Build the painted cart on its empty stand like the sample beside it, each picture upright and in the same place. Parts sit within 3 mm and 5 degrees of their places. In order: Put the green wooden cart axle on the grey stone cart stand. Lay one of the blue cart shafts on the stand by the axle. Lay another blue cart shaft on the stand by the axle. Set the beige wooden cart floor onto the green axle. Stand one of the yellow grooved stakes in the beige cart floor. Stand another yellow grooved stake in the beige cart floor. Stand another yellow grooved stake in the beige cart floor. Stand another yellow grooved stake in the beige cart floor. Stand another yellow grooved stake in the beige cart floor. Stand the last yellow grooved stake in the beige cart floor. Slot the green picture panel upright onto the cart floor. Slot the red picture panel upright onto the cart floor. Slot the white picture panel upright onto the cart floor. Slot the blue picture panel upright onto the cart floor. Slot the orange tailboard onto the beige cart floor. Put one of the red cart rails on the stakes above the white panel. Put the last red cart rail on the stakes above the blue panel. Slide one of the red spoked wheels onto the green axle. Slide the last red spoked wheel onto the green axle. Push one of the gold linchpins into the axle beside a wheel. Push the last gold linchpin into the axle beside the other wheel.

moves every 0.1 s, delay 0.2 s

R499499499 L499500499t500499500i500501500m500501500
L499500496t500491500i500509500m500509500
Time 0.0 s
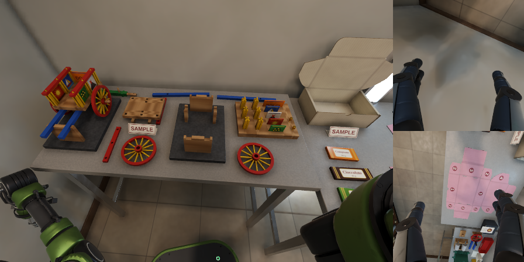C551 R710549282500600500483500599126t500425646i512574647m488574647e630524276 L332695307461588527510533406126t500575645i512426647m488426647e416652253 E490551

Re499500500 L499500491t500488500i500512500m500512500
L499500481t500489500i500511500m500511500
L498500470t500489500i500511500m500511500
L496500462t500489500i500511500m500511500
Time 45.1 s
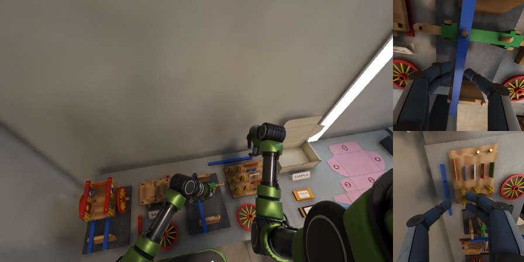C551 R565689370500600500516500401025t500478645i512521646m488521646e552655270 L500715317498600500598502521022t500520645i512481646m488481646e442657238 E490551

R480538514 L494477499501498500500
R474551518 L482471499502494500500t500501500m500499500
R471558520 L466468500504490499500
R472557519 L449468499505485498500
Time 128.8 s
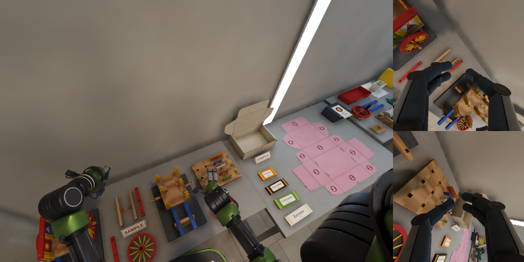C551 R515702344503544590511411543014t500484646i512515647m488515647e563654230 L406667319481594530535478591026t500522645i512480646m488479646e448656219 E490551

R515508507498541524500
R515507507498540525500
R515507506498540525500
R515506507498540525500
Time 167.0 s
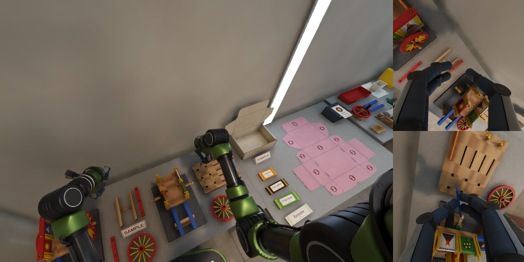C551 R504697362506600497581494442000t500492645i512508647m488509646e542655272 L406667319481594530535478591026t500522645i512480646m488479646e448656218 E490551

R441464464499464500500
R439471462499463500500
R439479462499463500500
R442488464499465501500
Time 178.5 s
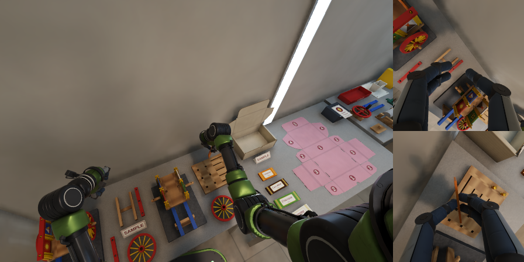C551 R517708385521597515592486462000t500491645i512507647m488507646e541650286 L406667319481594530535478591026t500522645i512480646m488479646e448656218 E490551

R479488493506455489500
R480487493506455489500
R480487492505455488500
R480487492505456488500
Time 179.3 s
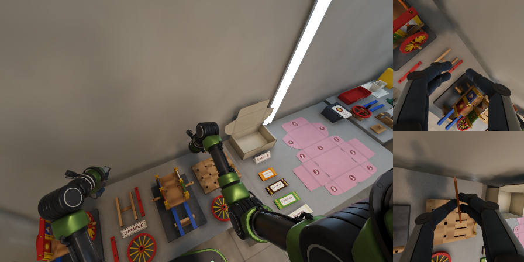C551 R502699381511586549570458558000t500491645i512507647m488507646e537651283 L406667319481594530535478591026t500522645i512480646m488479646e448656218 E490551

R482487490505456488500
R482487490505455488500
R483486490506455488500
R483487489506455488500
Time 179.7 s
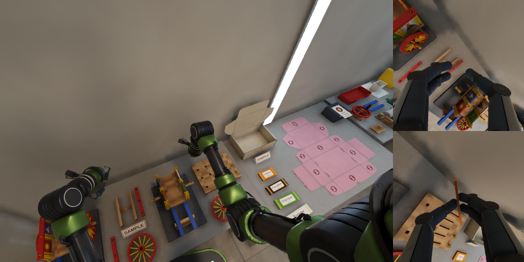C551 R495695379494582557522446581000t500491645i512507647m488507646e536651282 L406667319481594530535478591026t500522645i512480646m488479646e448656218 E490551

R483487489506456488500
R484487489507456488500
R484486488507455488500
R484486487507455487500
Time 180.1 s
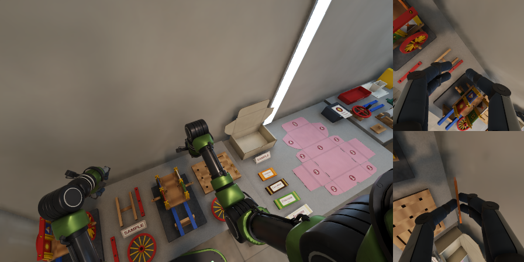C551 R488690375475580554470441574000t500491645i512507647m488507646e534651282 L406667319481594530535478591026t500522645i512480646m488479646e448656218 E490551

R484486487507455487500
R484486488507456488500
R485487487507456488500
R486487487507456488500
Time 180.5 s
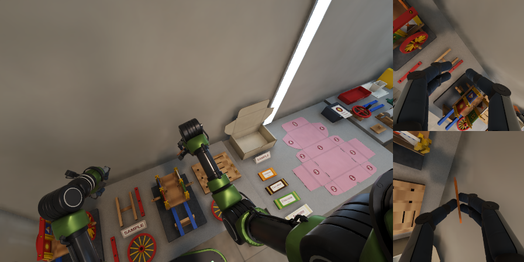C551 R482685371460581543428444540000t500491645i512507647m488507646e532651281 L406667319481594530535478591026t500522645i512480646m488479646e448656218 E490551

R486486486507455488500
R486486485507455488500
R486487485507455488500
R486488485508455487500
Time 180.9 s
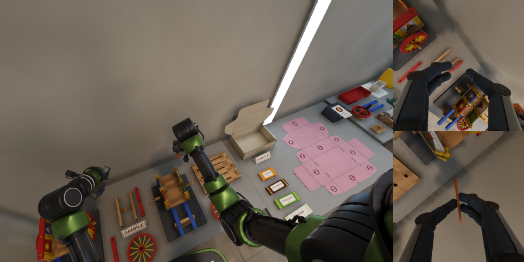C551 R476681366454585526411454491000t500491645i512507647m488507646e531651280 L406667319481594530535478591026t500522645i512480646m488479646e448656218 E490551

R487490485508456487500
R487492484507456487500
R487495483506456487500
R487497483506455487500
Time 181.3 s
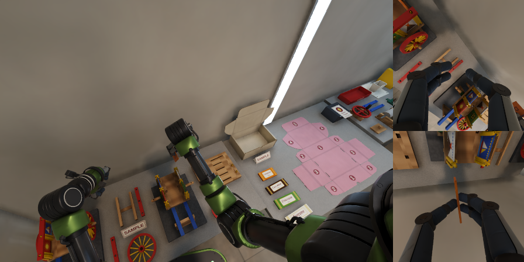C551 R471677361458590509425471441000t500491645i512507647m488507646e529651279 L406667319481594530535478591026t500522645i512480646m488479646e448656218 E490551

R488499482506455488500
R488501482505455488500
R489502482505456487500
R489503481505456487500
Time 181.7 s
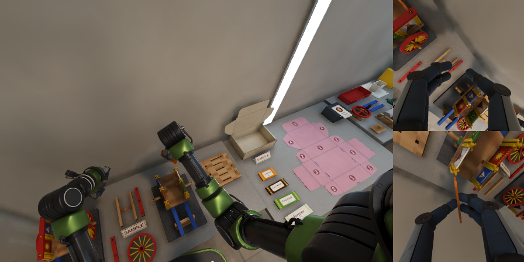C551 R466677354474596495470487405000t500491645i512507647m488507646e527651278 L406667319481594530535478591026t500522645i512480646m488479646e448656218 E490551

R490503481505456487500
R491505482504460488500
R493507485504465490500
R495509489502476493500
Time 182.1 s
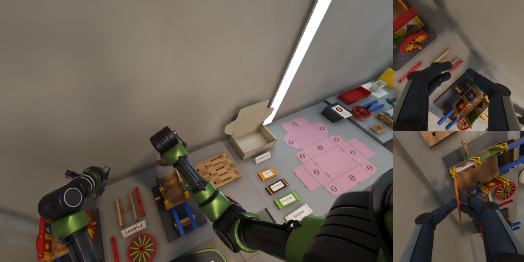C551 R463678348492599492516493401000t500491645i512507647m488507646e526651277 L406667319481594530535478591026t500522645i512480646m488479646e448656218 E490551

R498511494501486496500
R500510497
R501508498
R501505499
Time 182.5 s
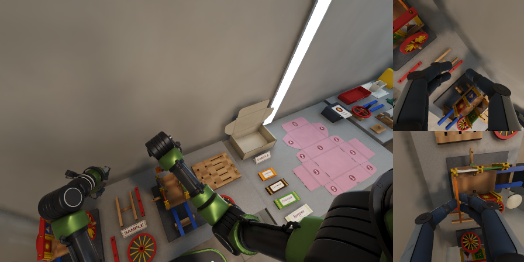C551 R461681345503600493542493409000t500491645i512507647m488507646e525651275 L406667319481594530535478591026t500522645i512480646m488479646e448656218 E490551

R501503499
hold
hold
hold
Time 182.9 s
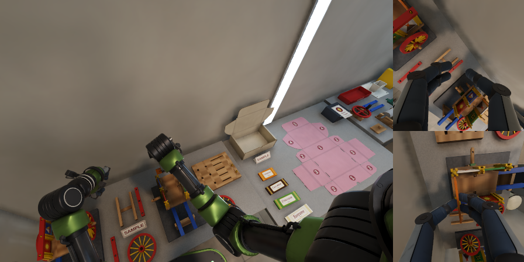C551 R461683345503600493542493410000t500491645i512507647m488507646e525652274 L406667319481594530535478591026t500522645i512480646m488479646e448656218 E490551

hold
hold
hold
R502499499
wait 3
R501501499500501499500i500489494
R501503500
R500506500500501499500
R500508499
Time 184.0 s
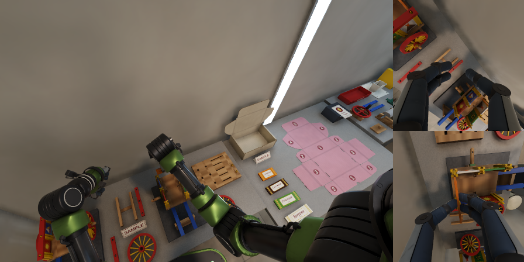C551 R461684345503600493542493410000t500491645i512507647m488507646e526652274 L406667319481594530535478591026t500522645i512480646m488479646e448656218 E490551

R500510499500501500500
R501513499
R501516499
R501520499
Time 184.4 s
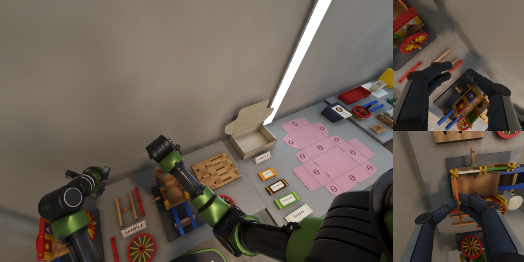C551 R461686345504600493541492409000t500491645i512507646m488508646e526652274 L406667319481594530535478591026t500522645i512480646m488479646e448656218 E490551

R501521499
R501522499
R501520499
R501518499
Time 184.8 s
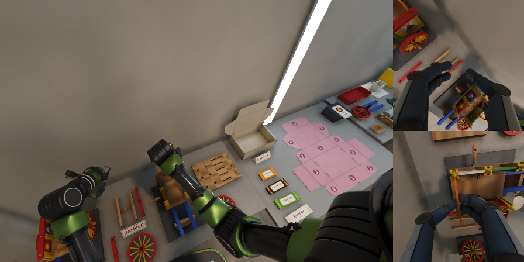C551 R461693345504600493540492409000t500491645i512507646m488508646e526652273 L406667319481594530535478591026t500522645i512480646m488479646e448656218 E490551

R501513499
R501508499
hold
R501501499
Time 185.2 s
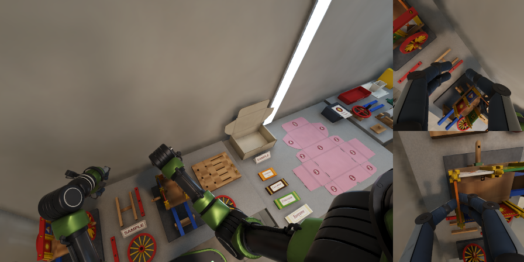C551 R461700345504600493540492409000t500491645i512507646m488507646e527652273 L406667319481594530535478591026t500522645i512480646m488479646e448656218 E490551

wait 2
Ri500490496 Lt500503501i500497501m500497501
Lt500516505i500484504m500485504
Lt500530505i500468504m500469504
Lt500540501i500455500m500456500
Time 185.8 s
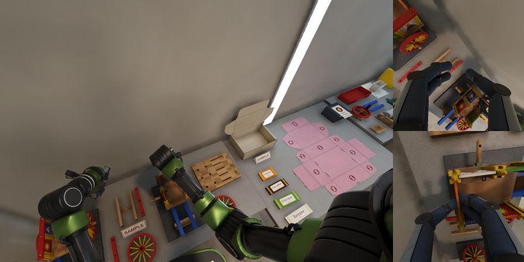C551 R461701345504600493540492409000t500491645i512507646m488508646e527652273 L406667319481594530535478591027t500522645i512479647m488478646e448656218 E490551

Lt500536497i500465497m500465497
Lt500524495i500477495m500476495
Lt500512497m500489497
Lt500505498
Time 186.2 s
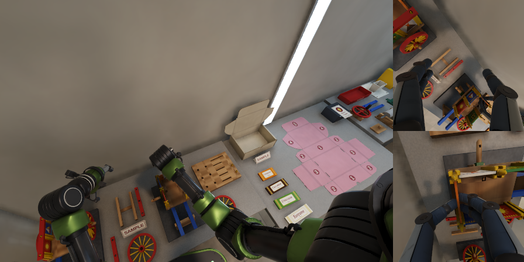C551 R461701345504600493541492409000t500491645i512507646m488508646e527652273 L406667319481594530535478591109t500563649i512437650m488437650e448656218 E490551

hold
Rt500505498i500495498m500495498
Rt500499500i500499500m500499500 Li500499500
Rt500499500i500501500m500501500
Rt500498500i500503500m500503500
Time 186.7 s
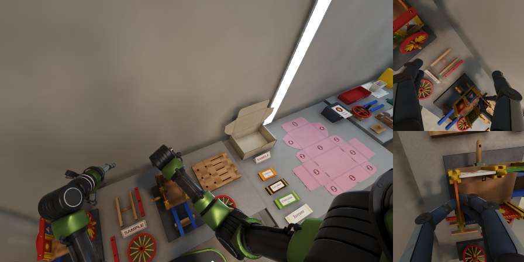C551 R461701345504600493541492409000t500491645i512507646m488508646e527652273 L406667319481594530535478591126t500575645i512427647m488426647e448656218 E490551

Rt500497500i500504500m500504500
Rt500497500i500504500m500504500
Ri500505500
Rt500498500m500502500
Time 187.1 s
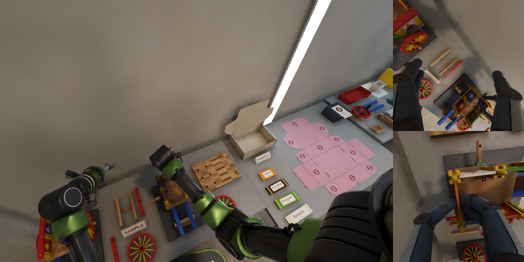C551 R461701345504600493540492409005t500488645i512510647m488510646e527652272 L406667319481594530535478591126t500575645i512426646m488426647e448656218 E490551

Rm500502500
hold
R501497500 L502503499499502500500t500491500i500509500m500508500
R501493500 L504511500498504499500t500488500i500512500m500512500
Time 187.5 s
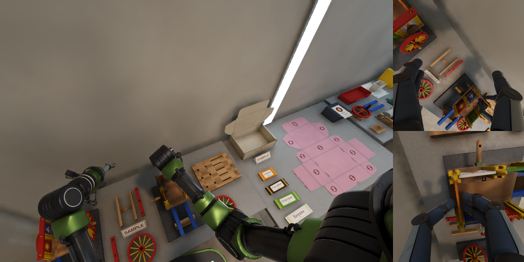C551 R461701345504600493540492409011t500485645i512514647m488513646e527652272 L406667319481594530535478591126t500575645i512426646m488426647e448656218 E490551

R502485500 L508525502496510498500t500489500i500511500m500511500
R505477500500501500500 L512542504494516497500t500489500i500511500m500511500
R516473500500504501500t500491500i500509500m500509500 L516556506491522496500t500489500i500511500m500511500
R534477499500509501500t500482500i500517500m500517500 L518565507490525496500t500489500i500511500m500511500
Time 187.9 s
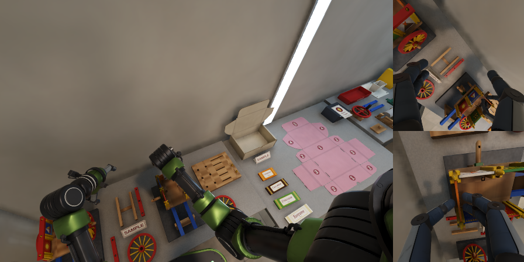C551 R461699345504600493540492409012t500485645i512514647m488514646e527652273 L407671319484595528539480590109t500564646i512437647m488437647e448656218 E490551

R553483498501514502500t500476500i500524500m500524500 L520569508489526497500t500489500i500511500m500511500
R569490496501518502500t500474500i500527500m500527500 L521571507488527498500t500499500i500501500m500501500
R577493495502520503500t500473500i500528500m500528500 L520568507489526499500t500494500i500505500m500505500
R580495494502520503500t500476500i500528500m500525500 L519564506489525499500t500496500i500504500m500504500
